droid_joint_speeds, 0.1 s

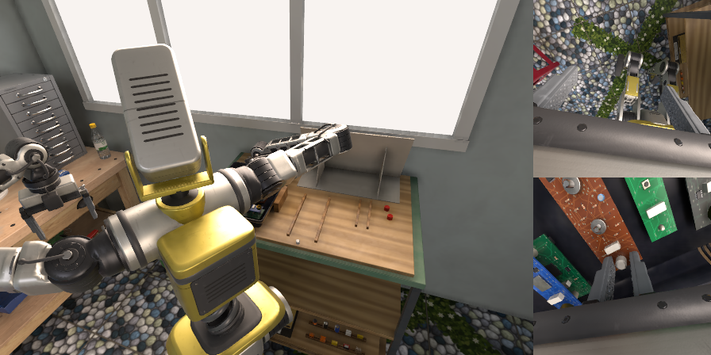R joints 36 94 -56 123 -98 72 15, 298 -392 47, 0 0 -100, 29 -96 0, 21. L joints 118 65 -86 130 -61 104 -110, 290 229 278, 0 0 -100, 0 -100 0, 110. Torso joints 365. Base. Camera -480 136 768, 68 -48 -56, -60 -80 -5

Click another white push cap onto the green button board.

[0.04, 0.02, 0.05, 0.02, 0.06, 0.07, -0.01, 0.75, 0.00, -0.01, 0.00, 0.00, 0.00, 0.00, 0.01, 0.00, 0.001, 0.000, 0.000, 0.00]
